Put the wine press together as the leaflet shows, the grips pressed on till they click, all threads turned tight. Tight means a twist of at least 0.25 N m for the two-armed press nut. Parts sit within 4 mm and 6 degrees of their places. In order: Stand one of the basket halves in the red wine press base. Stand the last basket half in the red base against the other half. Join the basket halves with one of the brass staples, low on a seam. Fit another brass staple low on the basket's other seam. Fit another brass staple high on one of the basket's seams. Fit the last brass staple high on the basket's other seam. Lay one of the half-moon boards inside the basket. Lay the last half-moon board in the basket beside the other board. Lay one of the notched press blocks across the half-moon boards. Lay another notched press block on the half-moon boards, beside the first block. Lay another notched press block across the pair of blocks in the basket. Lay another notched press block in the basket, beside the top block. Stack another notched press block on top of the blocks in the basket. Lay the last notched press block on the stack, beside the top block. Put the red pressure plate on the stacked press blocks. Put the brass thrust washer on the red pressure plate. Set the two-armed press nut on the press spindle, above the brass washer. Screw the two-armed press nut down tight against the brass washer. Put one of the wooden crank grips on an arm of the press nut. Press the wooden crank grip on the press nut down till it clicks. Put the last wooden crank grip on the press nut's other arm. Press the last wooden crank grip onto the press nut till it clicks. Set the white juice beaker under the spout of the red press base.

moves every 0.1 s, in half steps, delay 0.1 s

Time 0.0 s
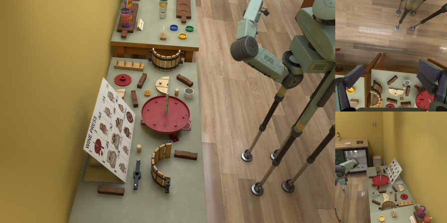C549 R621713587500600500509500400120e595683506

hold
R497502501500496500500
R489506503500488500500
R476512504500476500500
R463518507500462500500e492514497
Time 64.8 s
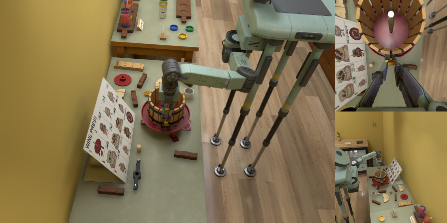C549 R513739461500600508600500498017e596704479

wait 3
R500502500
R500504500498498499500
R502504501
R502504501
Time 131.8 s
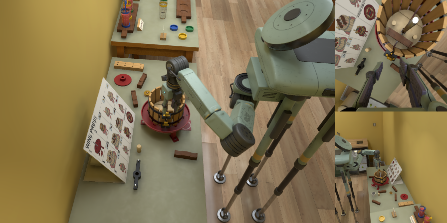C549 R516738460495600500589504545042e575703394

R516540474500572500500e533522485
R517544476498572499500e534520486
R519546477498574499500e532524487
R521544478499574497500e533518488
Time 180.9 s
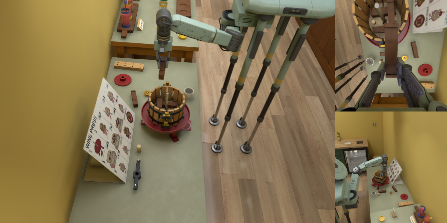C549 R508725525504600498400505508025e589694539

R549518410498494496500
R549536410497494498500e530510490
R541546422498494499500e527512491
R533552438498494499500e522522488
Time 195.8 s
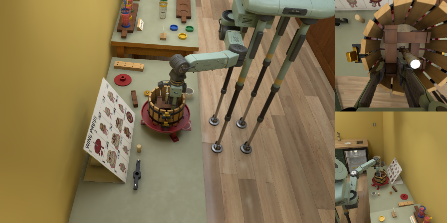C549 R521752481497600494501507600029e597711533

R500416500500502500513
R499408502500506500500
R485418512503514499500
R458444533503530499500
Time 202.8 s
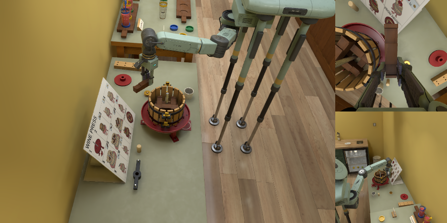C549 R489743514500600497425502566025e573704541

R520458491501430498500
R520456491501428498500
R522456490499426497500
R521458492498426499500
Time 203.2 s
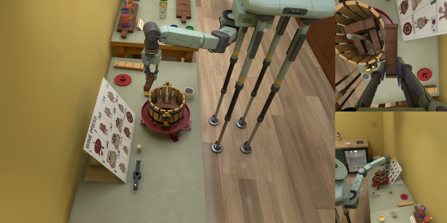C549 R494734513503600498402503519025e574698543

R520462491498430499500
R519466488501430498500
R520474487501428498500
R518486483501428498500
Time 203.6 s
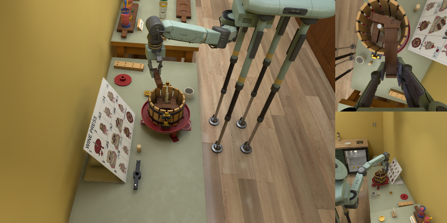C549 R498725510505600500406504466025e573694545

R518496478501428498500
R515508476501428498500
R514518473498428499500
R513528471500430500500
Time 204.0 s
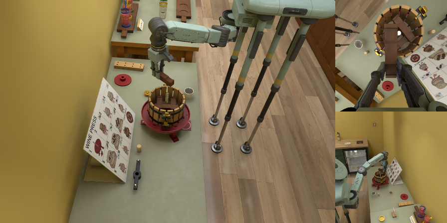C549 R502724506505600503437506422025e573693545

R513532468500430500500
R512536470501434498500
R510540476501446498500
R507550485500468500500
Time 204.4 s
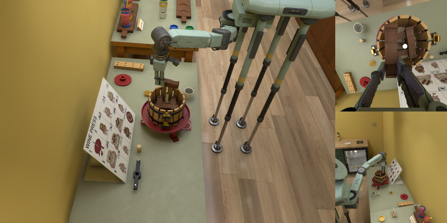C549 R505731500503600506484506402025e575696543

R501558494
R500560500
R500560500500500500500
R500548500
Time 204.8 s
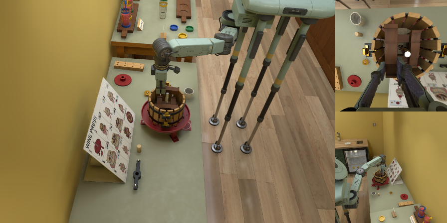C549 R505743498503600506498506400025e579701540

R500534500
R500516500
hold
hold
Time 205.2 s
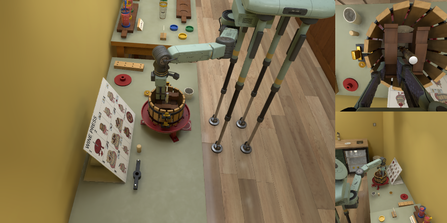C549 R505750498503600506498506400025e581704538

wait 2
R500502504500498500500
R499504506
R501508503
R500512500
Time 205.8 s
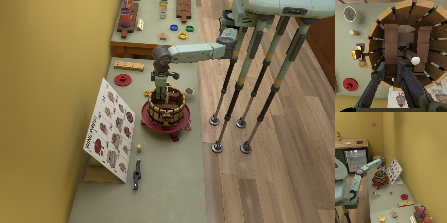C549 R505751498502600506499506400025e582704538

R500514500
R499512502
R500508500
R500504500
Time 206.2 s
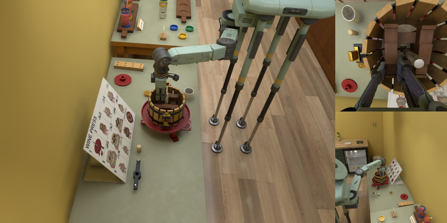C549 R505754499503600506499506400025e583705537

hold
R499500497
hold
R499500497
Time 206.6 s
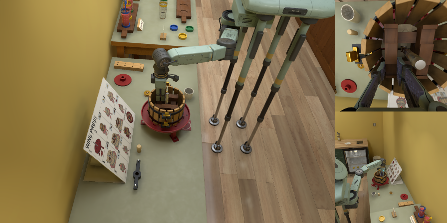C549 R505754498502600506499506400025e583706537

hold
R501502498
R500504500
hold
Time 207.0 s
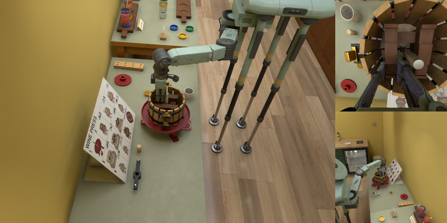C549 R505754498502600506499506400025e582706537

R501502503
hold
R500500500
hold
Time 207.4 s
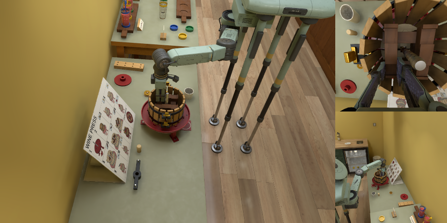C549 R505755498503600506499506400025e583706537

R500500500500500500510
R500500500500500500504
hold
hold
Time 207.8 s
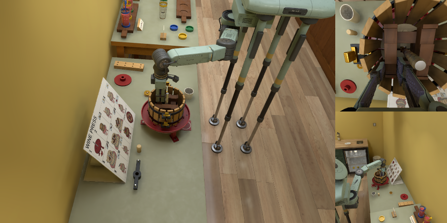C549 R505755498503600506499506400032e582706537

R500498500
R500488500
R500470500
R499444502
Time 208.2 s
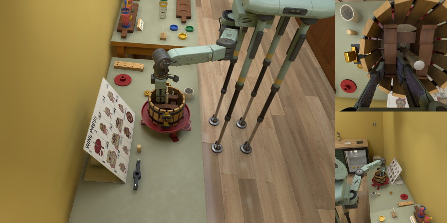C549 R505754498503600506499506400029e582705537

R499426502500500500529
R492422509500506500500
R481434523500518500500
R458462552498538499500
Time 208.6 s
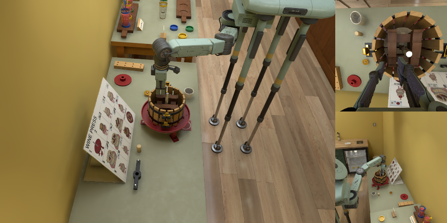C549 R505740499502600506497506400035e578699540

R436486580497558501500
R427506591499566502500
R427518591499568502500
R432532587499566502500
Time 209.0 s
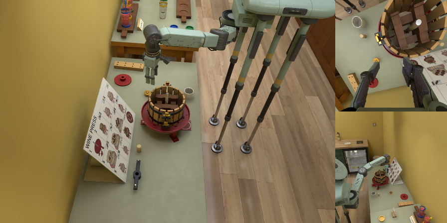C549 R493735514504600504461505408058e571697544

R433544585499566502500
R434554584501568503500
R436562580501568503500
R437564579501568503500
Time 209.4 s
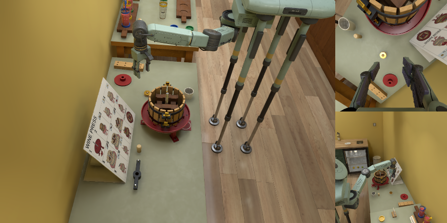C549 R478744532504600501421504439058e563701547

R437562579501566503500
R437562579501566503500
R437564579502566504500
R437564579502566504500
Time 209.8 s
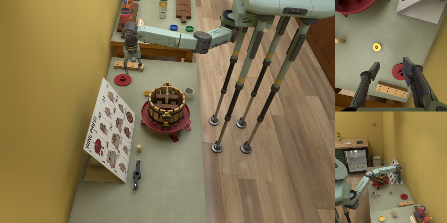C549 R465758550503600500401503485058e552708551

R437564579501566503500
R443558573501560503500
R451550564501554503500
R464536543501540503500
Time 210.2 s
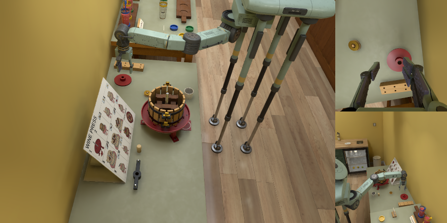C549 R451771566502600500406502533058e541716560

R479520527501524503500
R490510513501510503500
hold
hold
